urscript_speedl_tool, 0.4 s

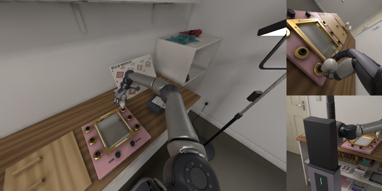R -150 494 453, 1 100 -1, -79 0 -62, 39, tips 13 13 104, 20 64 106, 5 64 105, -9 35 47. Base. Head -40 43. Camera 600, 0 68 73, 100 0 0

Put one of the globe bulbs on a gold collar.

speedl(in_tool([0.000, 0.003, 0.013, 0.00, 0.00, 0.00]), a=5)
rq_move(178)
set_thumb([0.000, 0.000, 0.000])
set_index([0.000, 0.000, 0.000])
set_middle([0.000, 0.000, 0.000])
set_ring([0.000, 0.000, 0.000])
set_base([0.000, 0.000, 0.000])
set_head([0.00, 0.00])
